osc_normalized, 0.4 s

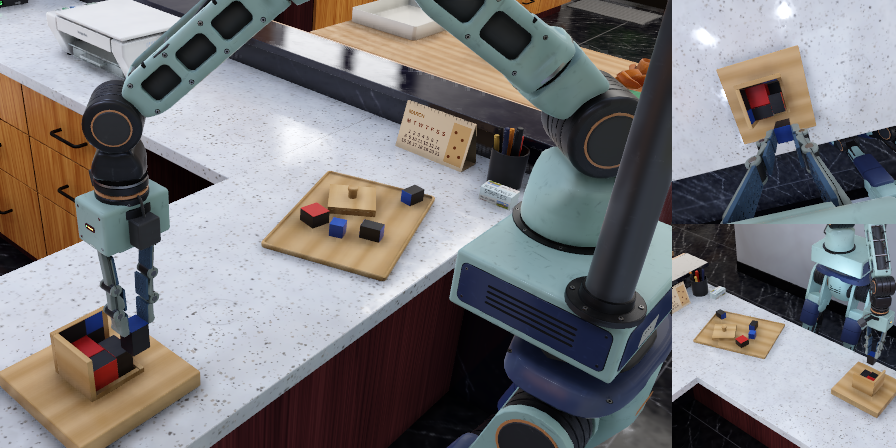R 418 423 153, 0 0 -100, 1 -100 0, 27. Base. Camera -278 881 793, 53 -67 -52, -75 -65 7

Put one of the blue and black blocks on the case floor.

[0.087, 0.006, -0.226, 0.000, 0.000, 0.000, 0.74, 0.000, 0.000, 0.000]
